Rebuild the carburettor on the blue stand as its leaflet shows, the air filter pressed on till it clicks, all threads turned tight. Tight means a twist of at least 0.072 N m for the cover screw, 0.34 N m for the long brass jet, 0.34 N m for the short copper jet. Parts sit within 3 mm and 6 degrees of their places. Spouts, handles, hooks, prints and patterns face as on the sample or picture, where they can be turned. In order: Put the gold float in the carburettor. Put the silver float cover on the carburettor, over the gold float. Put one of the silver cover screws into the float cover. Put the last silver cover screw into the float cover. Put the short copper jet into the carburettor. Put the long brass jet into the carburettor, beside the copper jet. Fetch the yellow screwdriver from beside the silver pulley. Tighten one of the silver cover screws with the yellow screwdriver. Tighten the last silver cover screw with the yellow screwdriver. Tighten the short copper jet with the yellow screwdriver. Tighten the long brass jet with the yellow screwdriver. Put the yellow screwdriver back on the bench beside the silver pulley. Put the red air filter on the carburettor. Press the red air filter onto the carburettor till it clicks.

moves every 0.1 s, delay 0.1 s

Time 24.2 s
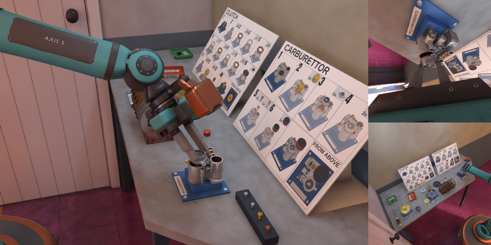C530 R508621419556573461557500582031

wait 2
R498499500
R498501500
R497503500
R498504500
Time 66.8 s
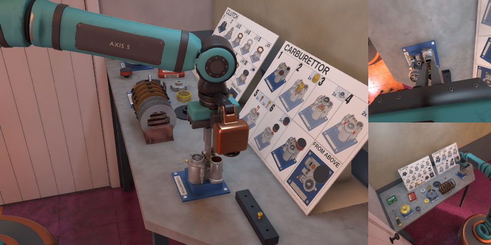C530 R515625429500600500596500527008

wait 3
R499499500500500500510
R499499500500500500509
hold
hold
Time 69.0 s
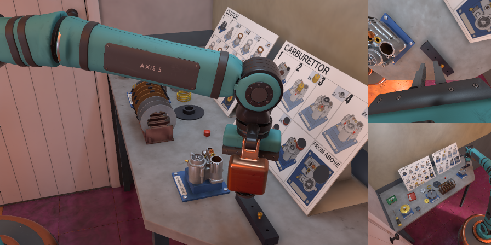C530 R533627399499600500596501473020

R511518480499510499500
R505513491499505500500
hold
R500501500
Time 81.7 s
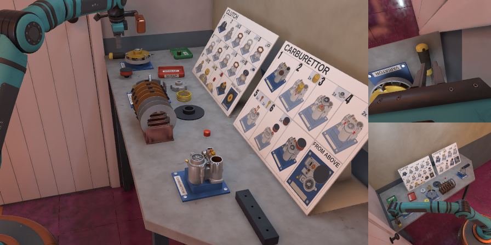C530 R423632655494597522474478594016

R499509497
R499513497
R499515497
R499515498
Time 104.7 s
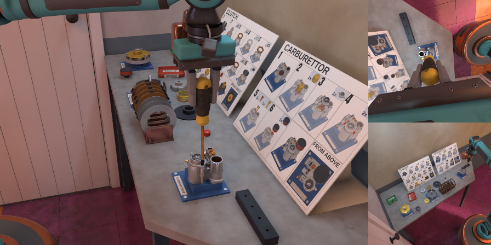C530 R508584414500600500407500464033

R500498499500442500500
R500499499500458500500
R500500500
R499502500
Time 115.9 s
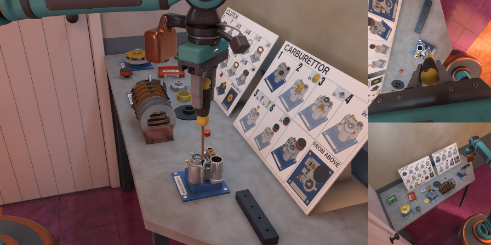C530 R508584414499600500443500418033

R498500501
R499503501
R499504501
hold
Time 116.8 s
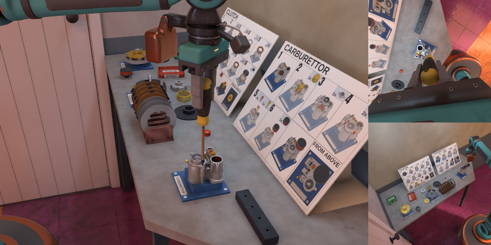C530 R508584414499600500443500418033

R498500501
R499503501
R499504501
hold
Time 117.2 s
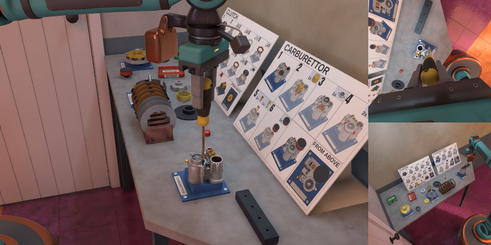C530 R508584414500600500443500418033

hold
R500500500
R499497500
hold
R498497501
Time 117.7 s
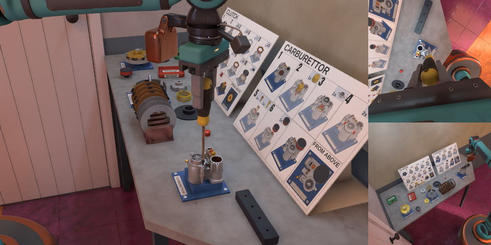C530 R509584414499600500443500418033

R497500501
R498503501
R498504501
R499503501
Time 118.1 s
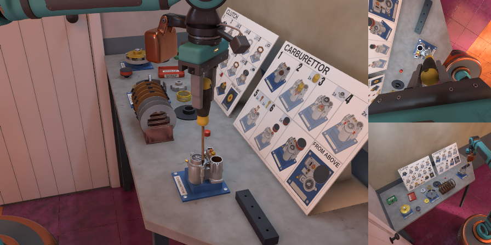C530 R508584414500600500443500418033

hold
hold
R499500501
R499497501
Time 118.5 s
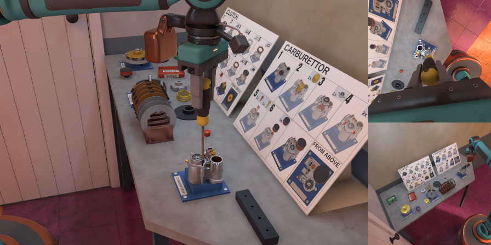C530 R508584414500600500443500418033

hold
R498497501
R498500500
R498503501
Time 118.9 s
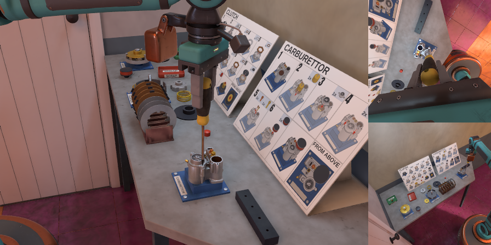C530 R508584414499600500443500418033

R499504501
R499503501
hold
hold
R499500500
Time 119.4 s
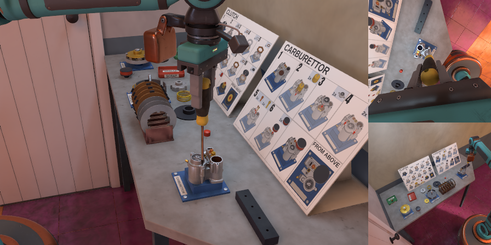C530 R508584414500600500443500418033

R499497500
R500496500
R500497500
R500500500
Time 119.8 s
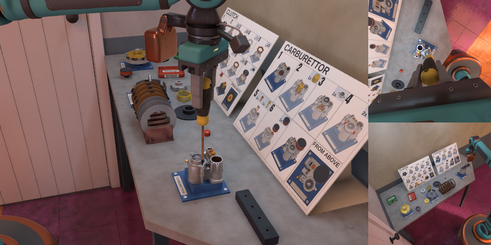C530 R508584414499600500443500418033

R499504500
R499504500
hold
hold
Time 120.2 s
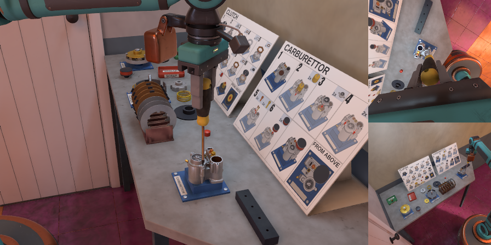C530 R508584414500600500443500418033

R500500501
R500497501
hold
R499497500
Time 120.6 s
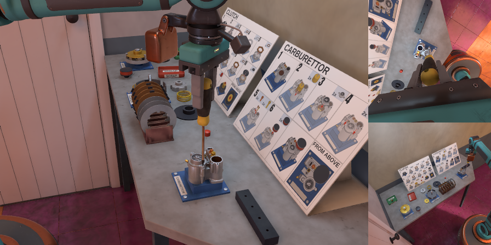C530 R509584414499600500443500418033

R498500500
R498503500
R499504501
hold
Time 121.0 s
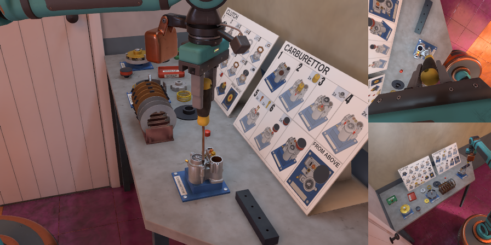C530 R508584414500600500443500418033

hold
R500500500
R499497500
R499496500
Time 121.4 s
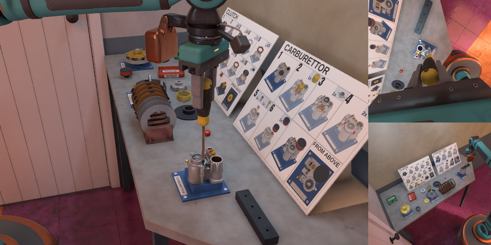C530 R509584414499600500443500418033

R499497501
R499500501
R499504501
R499504500
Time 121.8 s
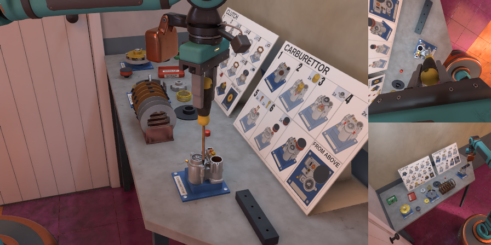C530 R509584414500600500443500418033

hold
hold
hold
R499500501
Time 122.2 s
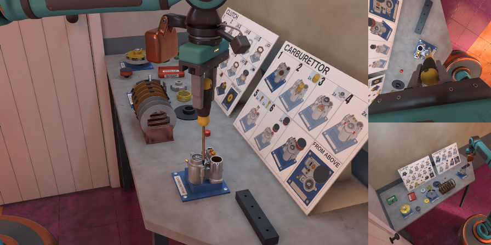C530 R509584414500600500443500418033

R499497501500499500500
R499496500500493500500
R498496500500486500500
R497497500500480500500
R497499500500480500500
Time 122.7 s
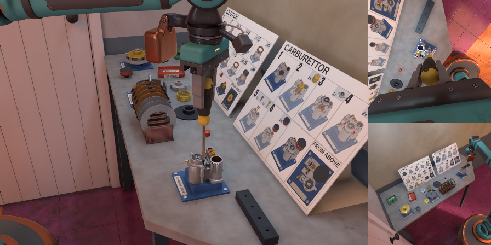C530 R509584414500600500448500414033

R498502501500485500500
R499504500
R499504501
hold
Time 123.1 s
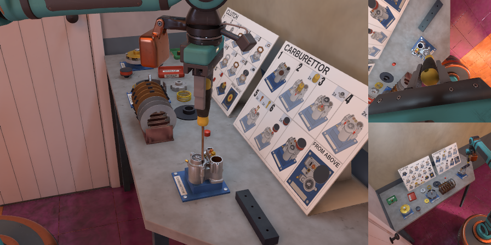C530 R508585414499600500466500406033

hold
hold
R499501501500523500500
R499501502500545500500
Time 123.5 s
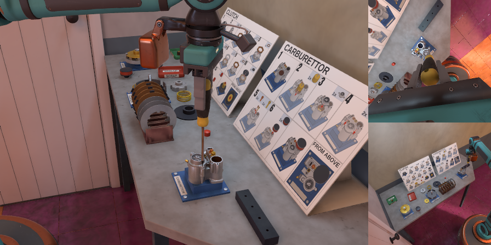C530 R508585414500600500466500406033

R499501502499564500500
R499501503500569500500
R499501502500570500500
R499501502500571500500
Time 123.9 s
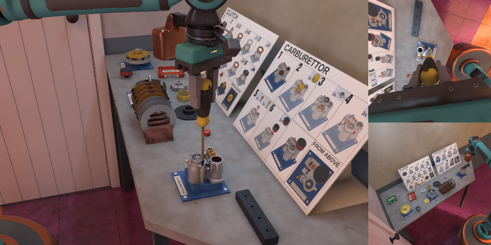C530 R508585414500600500419500441033

R500501502500571500500
R501501502500571500500
R501501502500570500500
R501501502500570500500
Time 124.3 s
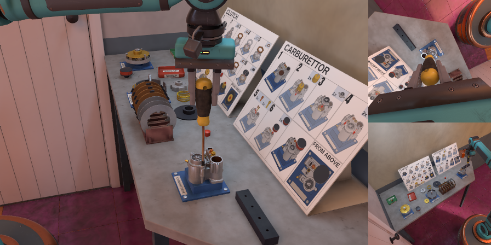C530 R509585415500600500402500518033

R501501502500570500500
R501501501500570500500
R501500501500571500500
R501500500500571500500
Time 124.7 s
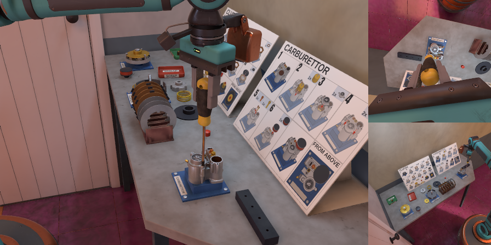C530 R509585415500600500445500584033

R501500500500571500500
R500499500500566500500
R500497500500546499500
R499494501500520499500
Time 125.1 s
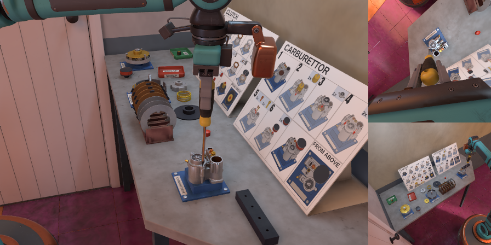C530 R510585414499600500523500597033

R499494502500484499500
R498495502500457499500
R497497502500439500500
R497498502500433500500
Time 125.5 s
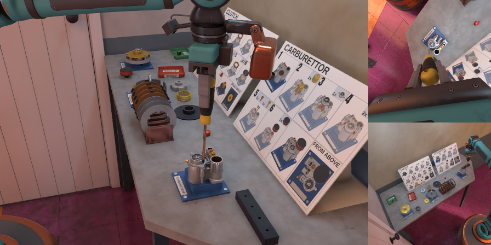C530 R510584415500600500522500598033

R497498502500431500500
R496498502501431500500
R496499501501431500500
R496499500500431500500
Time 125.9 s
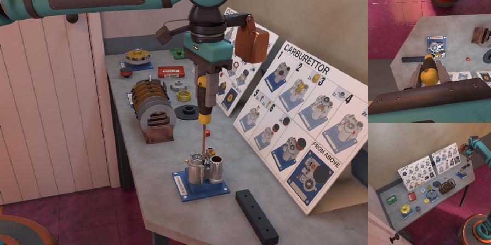C530 R509584415500600500446500584033

R497499499500431500500
R497499499500431500500
R497499499500431500500
R497499499500431500500
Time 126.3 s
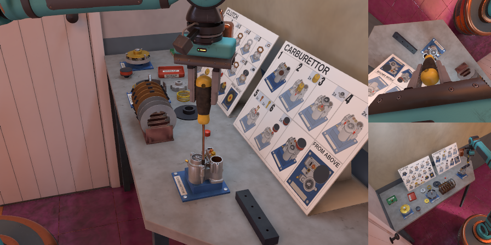C530 R509584415500600500402500520033

R498498499500431500500
R498498498500431500500
R499498498500431500500
R499499498500435500500
